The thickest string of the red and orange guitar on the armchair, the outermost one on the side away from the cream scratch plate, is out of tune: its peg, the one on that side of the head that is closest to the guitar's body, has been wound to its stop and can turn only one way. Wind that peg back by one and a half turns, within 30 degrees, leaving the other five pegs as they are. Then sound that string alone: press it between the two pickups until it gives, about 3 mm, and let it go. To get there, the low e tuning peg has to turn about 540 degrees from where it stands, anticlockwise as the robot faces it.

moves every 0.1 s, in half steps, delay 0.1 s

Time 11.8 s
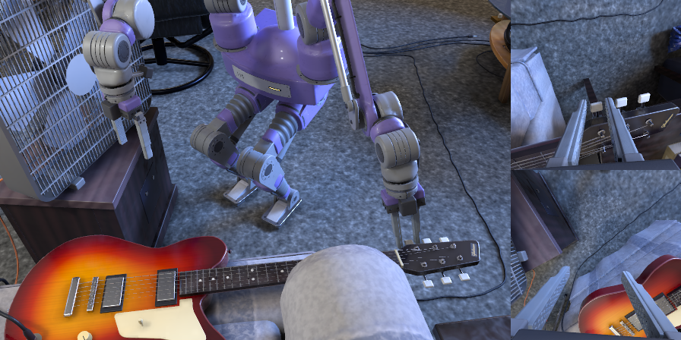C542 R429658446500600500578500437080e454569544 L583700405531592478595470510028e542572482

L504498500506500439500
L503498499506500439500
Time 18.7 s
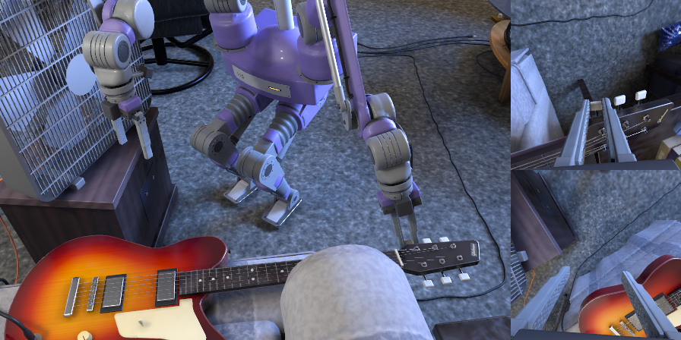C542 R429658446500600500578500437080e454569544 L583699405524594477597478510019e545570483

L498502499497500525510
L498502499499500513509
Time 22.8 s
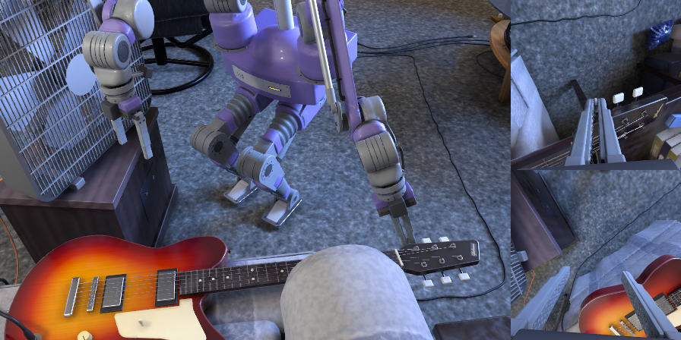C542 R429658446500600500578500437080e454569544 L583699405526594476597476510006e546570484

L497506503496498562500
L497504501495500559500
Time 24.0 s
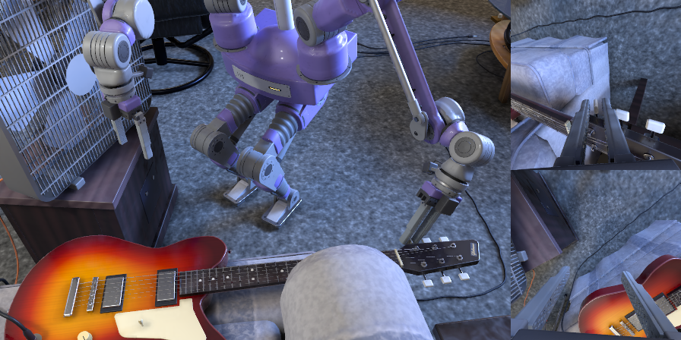C542 R429658446500600500578500437080e454569544 L582699405455584469586549509018e567580480

L502500501503500464500
L502500501505500450510
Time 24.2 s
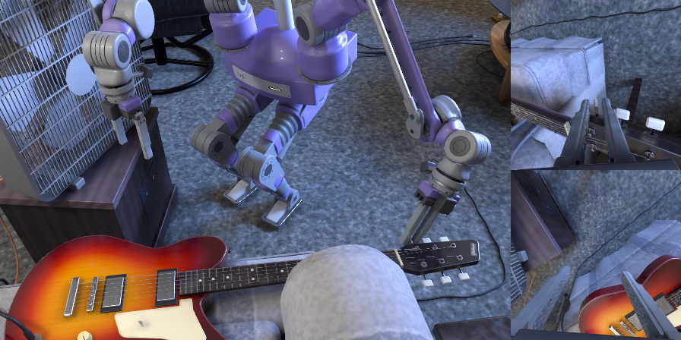C542 R429658446500600500578500437080e454569544 L582699405461587470590543509018e564578480

L502500501507500442500
L504502500506500437500
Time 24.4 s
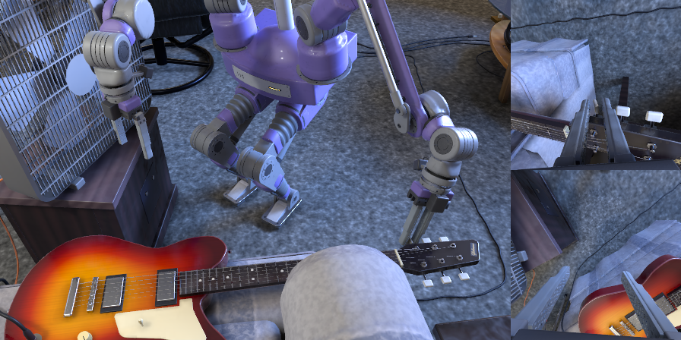C542 R429658446500600500578500437080e454569544 L582699406483595473597520510019e555572483

L504500500505500434500
L503498499505500434500
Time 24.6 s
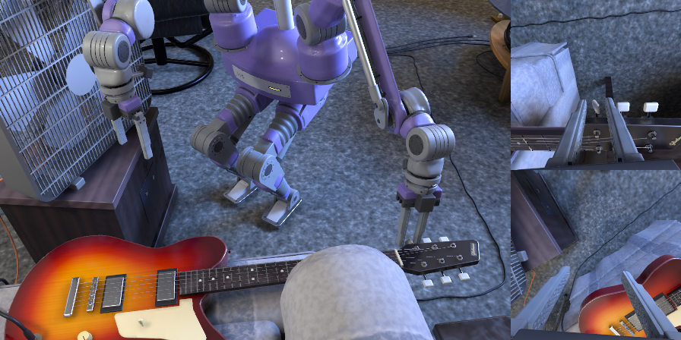C542 R429658446500600500578500437080e454569544 L583699406500597475599503510028e551571483

L502498501505500436500
L504500500506500437500
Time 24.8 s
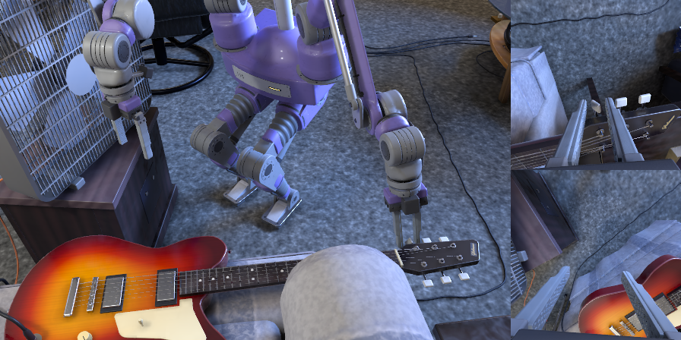C542 R429658446500600500578500437080e454569544 L583699406529593477596473510028e542571483

L504500500507500435500
L503498499505498434500
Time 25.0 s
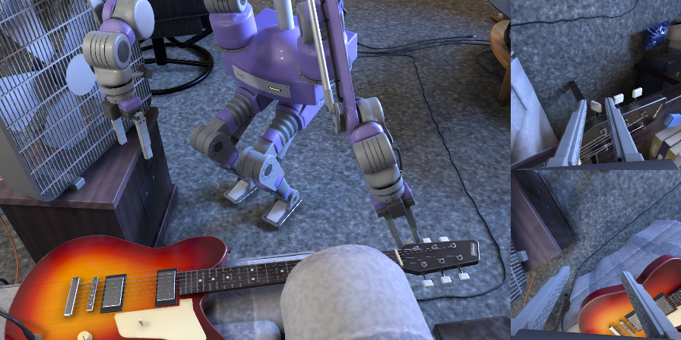C542 R429658446500600500578500437080e454569544 L583699406544587479590456509028e540572482

L500496500506498439500
L500498500506500443500
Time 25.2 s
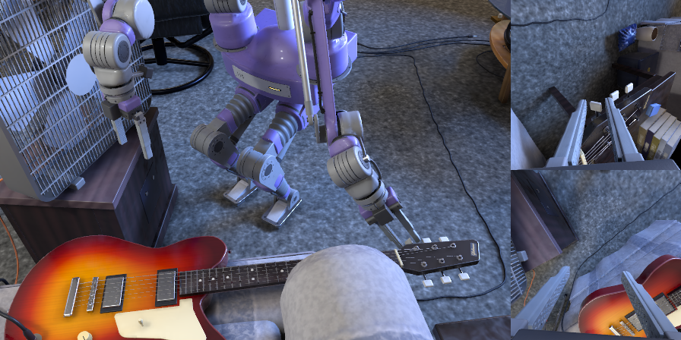C542 R429658446500600500578500437080e454569544 L584699405564574481576436508028e535578478

L502500501504500456500
L502500501502500470487
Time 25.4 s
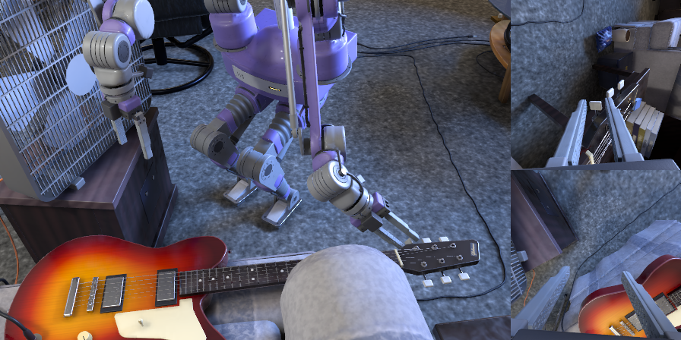C542 R429658446500600500578500437080e454569544 L584698405579559482561421506028e531585474

hold
L500500500500498496500
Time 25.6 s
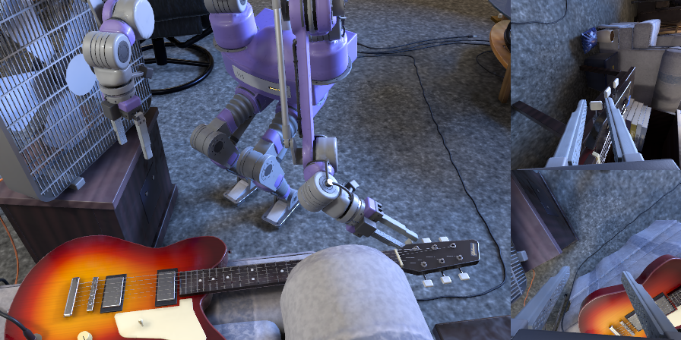C542 R429658446500600500578500437080e454569544 L584698406585550482551414505028e529590472

hold
L500500500500500500500
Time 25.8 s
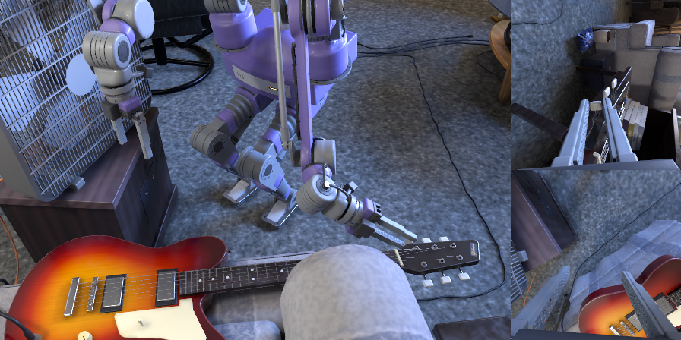C542 R429658446500600500578500437080e454569544 L584698406586548483550413505019e529591471

hold
R499500497499500502460 L500500500499500502495
R501506483496496505460 L500500500500500509500
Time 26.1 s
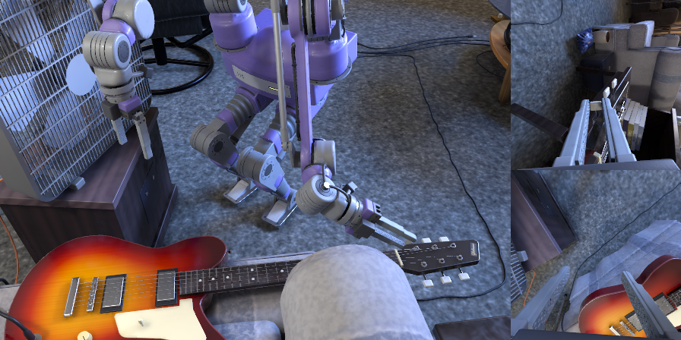C542 R429658446500600500578500437080e454569544 L584698406586548483550413505019e529591471

R503514464492492512460 L500500500499500517500
R503522440486486522460 L500502500498500528500
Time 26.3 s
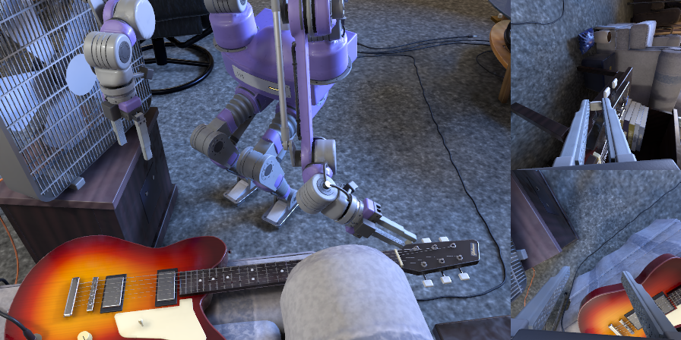C542 R429658445498600498579500438073e454569544 L584698406585551483552415506019e529589472

R506528419480482530460 L498502499496500538500
R507532407478478534460 L500502500496500544500
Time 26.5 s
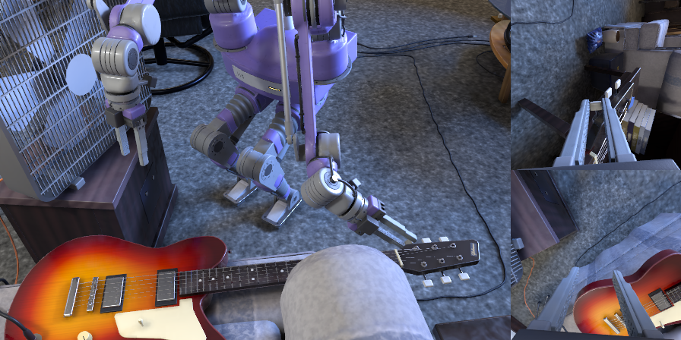C542 R429660438491599493581504442044e455571541 L584699406579559482561421506019e531585474

R508536399476476538470 L498502499496500549500
R507538398476476539500 L498502499496500549500
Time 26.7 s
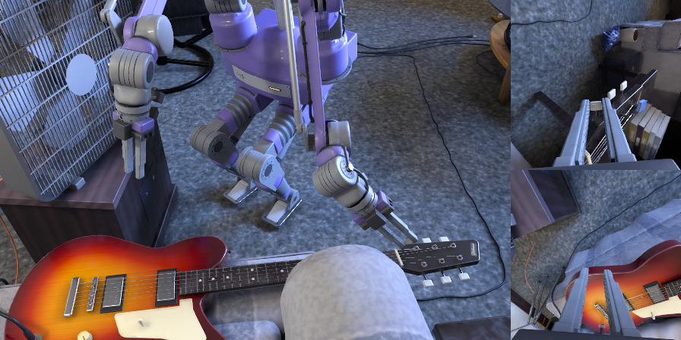C542 R430664428479597484585510448015e458575537 L584699406568571481573432508019e534579477

R508536399474478539500 L498502499496500549500
R508538399475476537500 L497502501494500548500
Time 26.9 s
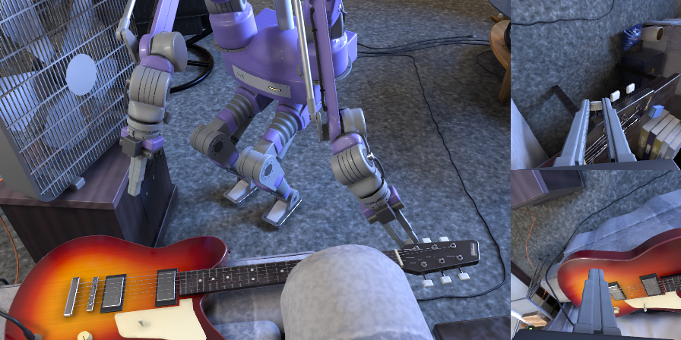C542 R431668417468591473587518455000e461580533 L583699406553583480585448509019e538574480

R510540399475476537500 L497502501495500546500
R509540407475478535500 L497502501496500544500
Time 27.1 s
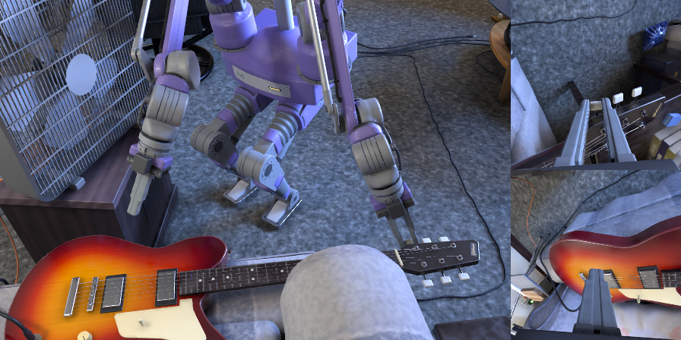C542 R432672406458583462588526460000e463587528 L583699405536591478593465510019e542571483

R508540418478480534500 L498502499496500542500
R506538443484484526500 L498502499499500532500
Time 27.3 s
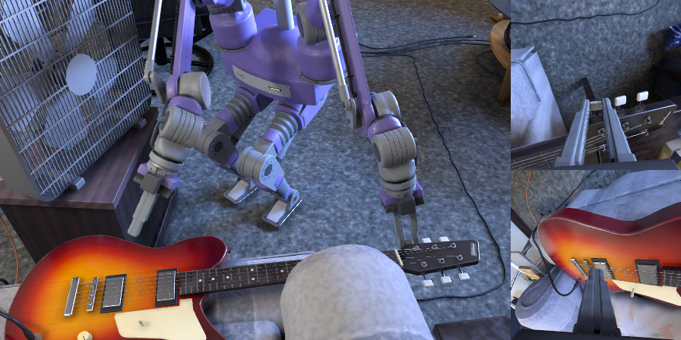C542 R433678394450570449587536466000e467600522 L583699405516596475599486510019e548570484

R503532469488488517500 L498500499500500520500
R499518487491494509500 L498500499498500510500
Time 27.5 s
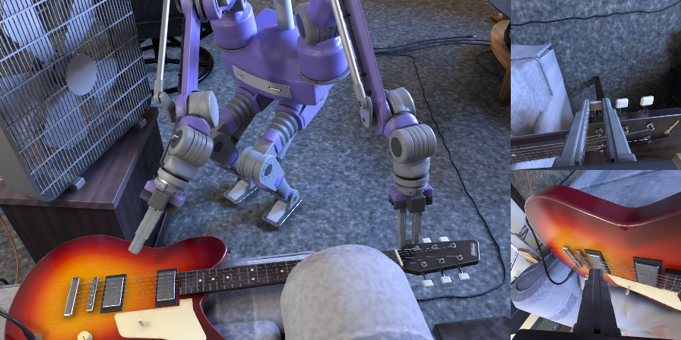C542 R434682388448563442585542469000e467604520 L583699405505597475599497510019e550570484

hold
R500500500500500500500 L500500500500500500500
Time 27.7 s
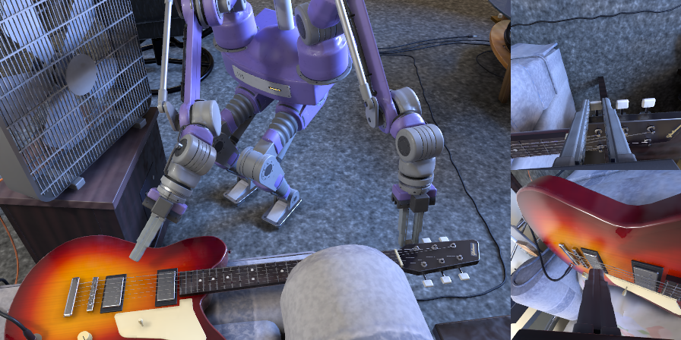C542 R434683387447560440585544469000e468605520 L583699405503597474599500510019e550570484

R500500500
L500500500500500500510
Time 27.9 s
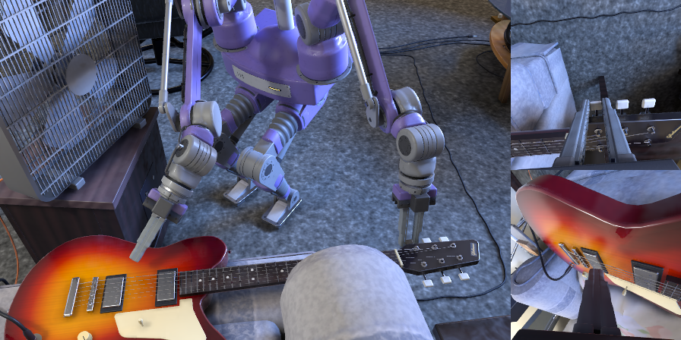C542 R434683387447560440585544469000e468605520 L583699405503597474599500510019e550570484

L500500500500500500509
R500502500 L501500503
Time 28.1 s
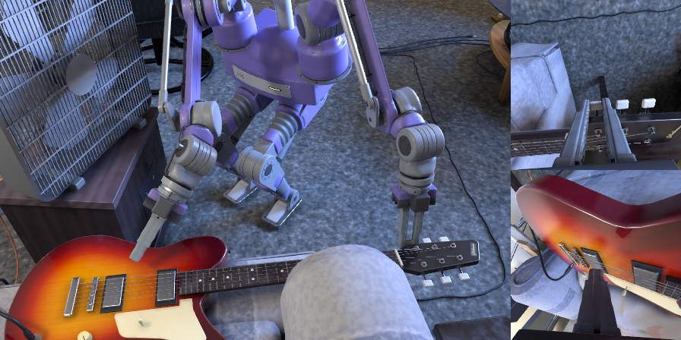C542 R434683387447560440585544469000e468605520 L583699405503597474599500510021e550570484

R501510494 L500490504
R500520489 L501476507
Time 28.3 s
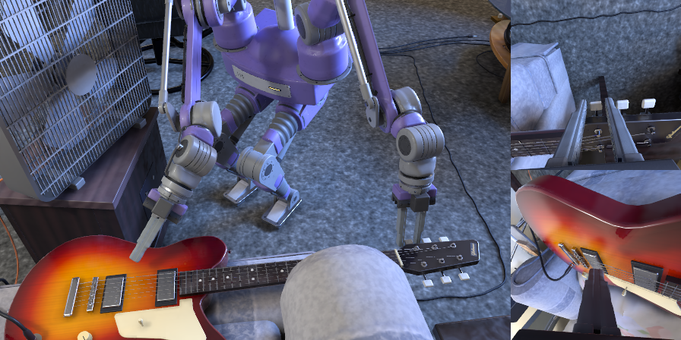C542 R434684387447560440585544469000e468607520 L583698406503597474599500510028e550569484

R500524489 L500460511
R500522489 L498444514500498500540
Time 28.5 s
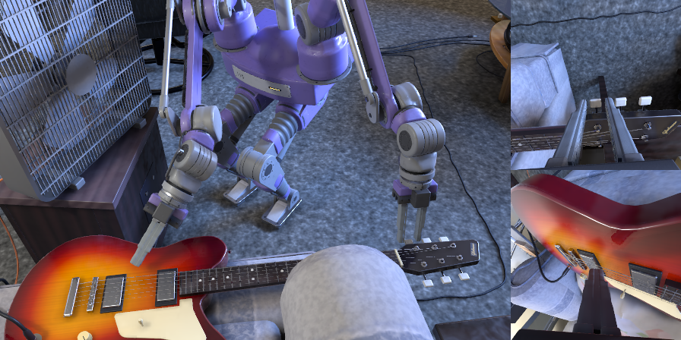C542 R434687385447560440585544469000e468610519 L583694407503597474599500510028e549567487

R502516490500498500500 L498436519500498500540
R501512492 L498436519500500500540
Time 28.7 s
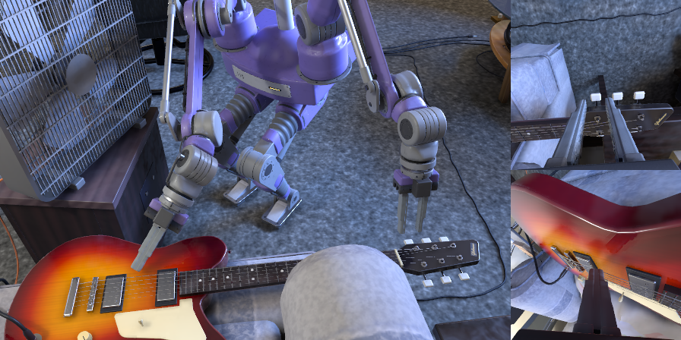C542 R434688385447560440585544469000e468612519 L582689408503597474599500511036e548564489

R501510492 L498444514500502500537
R501510492 L499452513
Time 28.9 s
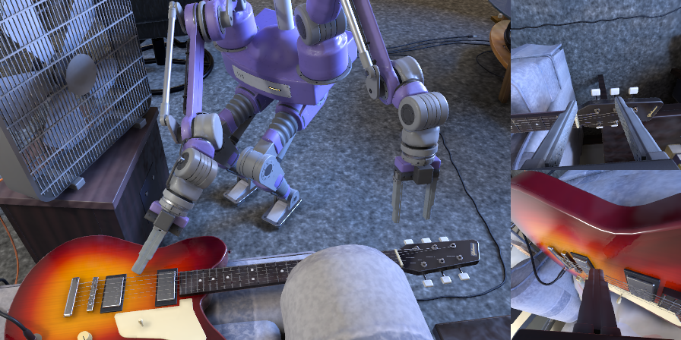C542 R434690384448560440585544470000e469615518 L582680411503597474599500511072e546558497

R501506494 L500466509
R500506496 L499478506
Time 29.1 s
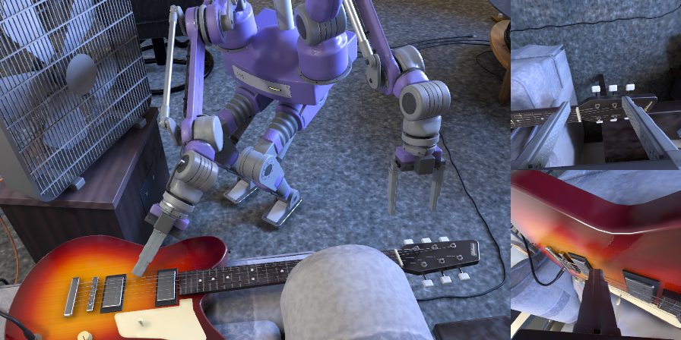C542 R434690383447560440585544470000e469616518 L582677412503597474599500510080e545557498

hold
L500498500
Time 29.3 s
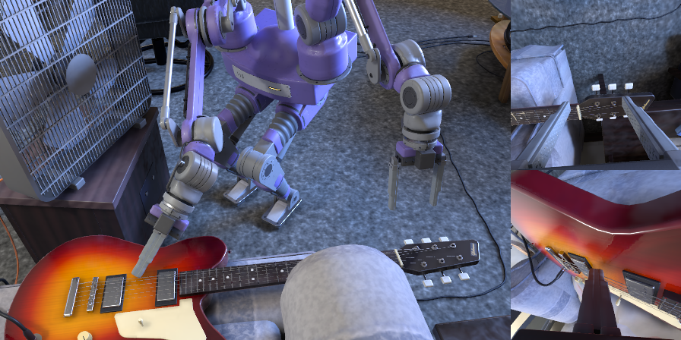C542 R434690383447560440585544470000e469617518 L582675412503597474599500510080e545556501

hold
hold
R501492507
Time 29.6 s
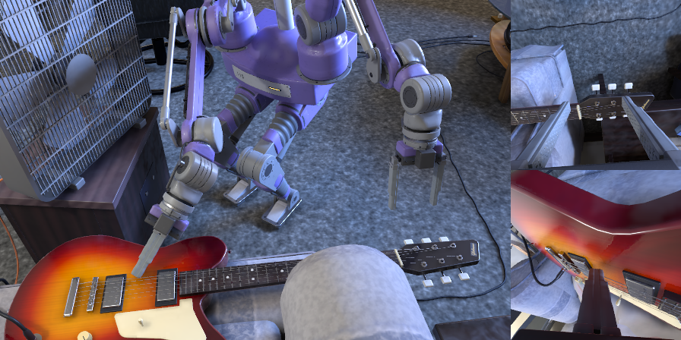C542 R434690383447560440585544469000e469617518 L582675412503597474599500510080e545556501

R502480516
R500460524
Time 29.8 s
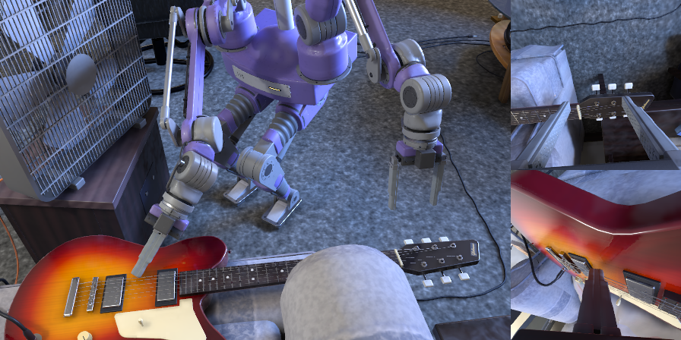C542 R434690383447560440585544469000e469615518 L582675412503597474599500510080e545556501

R498444530500500500540
R496436529500500500540
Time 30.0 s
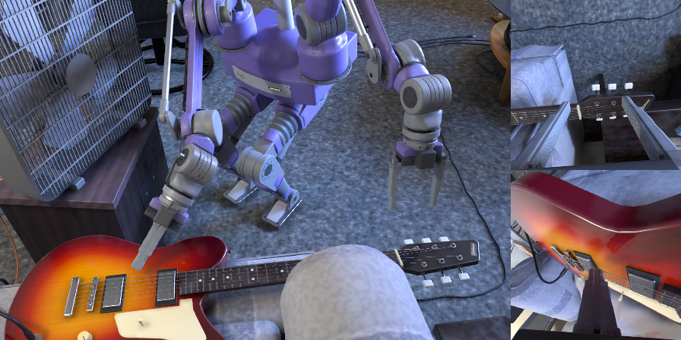C542 R434684387448560440585544470000e467604520 L582675412503597474599500510080e545556501

R497432527500500500540
R498438523500500500540
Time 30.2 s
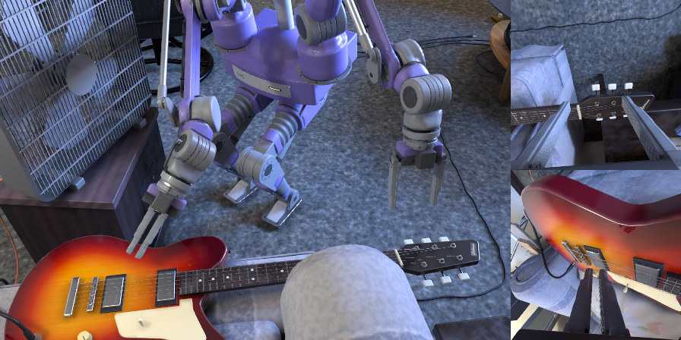C542 R434679389448560440585544470016e467600522 L582675412503597474599500510080e545556501

R499446517500500500540
R498462510500500500535
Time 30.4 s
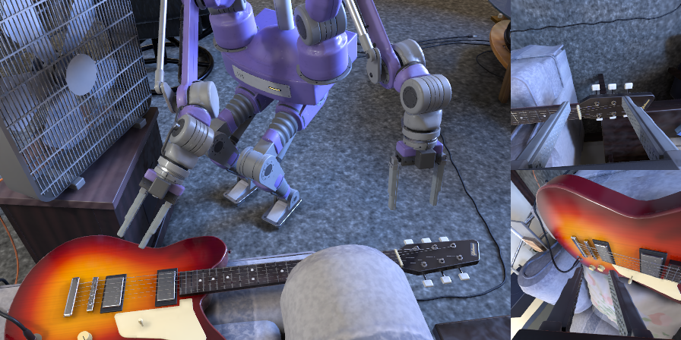C542 R434670392448560439585543470052e466591526 L582675412503597474599500510080e545556501

R499478506
hold
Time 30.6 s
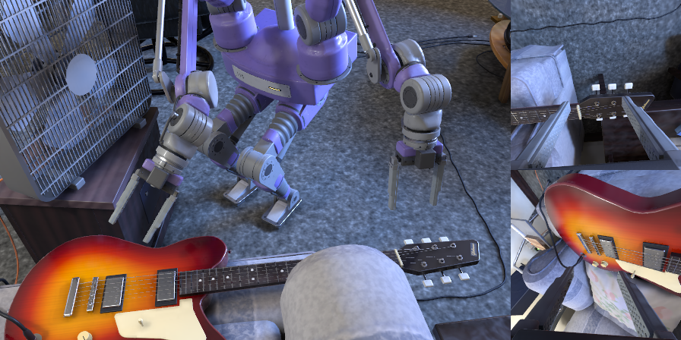C542 R433667393448560439585543470080e466589527 L582675412503597474599500510080e545556501

hold
R498500499
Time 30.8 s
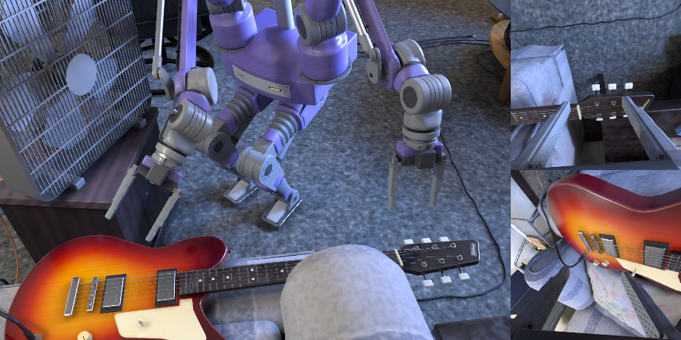C542 R434666393448560439585543470080e466589527 L582675412503597474599500510080e545556501

hold
hold
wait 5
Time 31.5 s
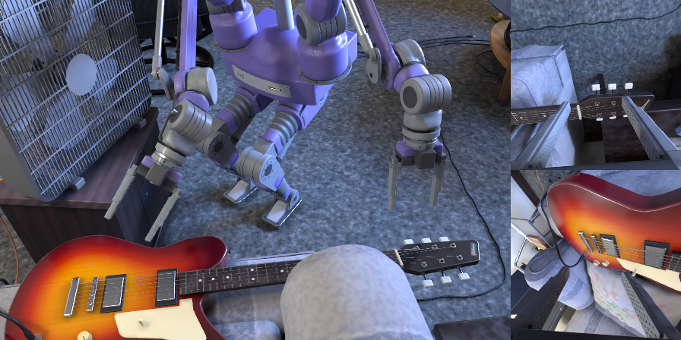C542 R433666393448560439585543470080e466589527 L582675412503597474599500510080e545556501

hold
hold
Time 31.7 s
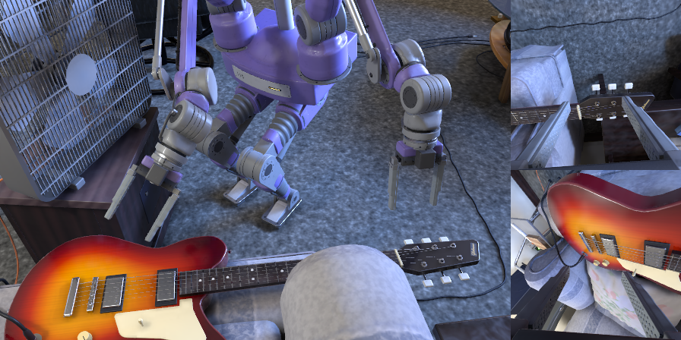C542 R433666393448560439585543470080e466589527 L582675412503597474599500510080e545556501

hold
hold
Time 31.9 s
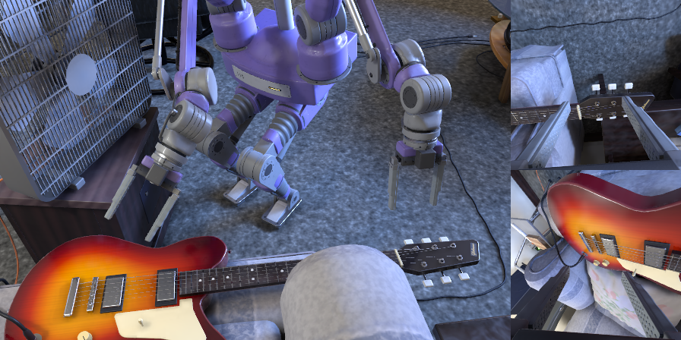C542 R433666393448560439585543470080e466589527 L582675412503597474599500510080e545556501

hold
hold
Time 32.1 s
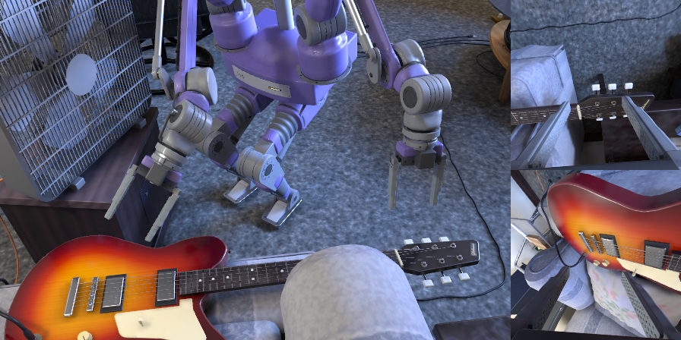C542 R433666393448560439585543470080e466589527 L582675412503597474599500510080e545556501

hold
hold
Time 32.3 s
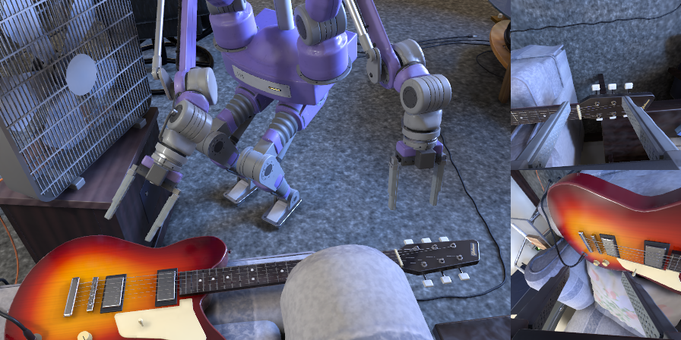C542 R433666393448560439585543470080e466589527 L582675412503597474599500510080e545556501

done
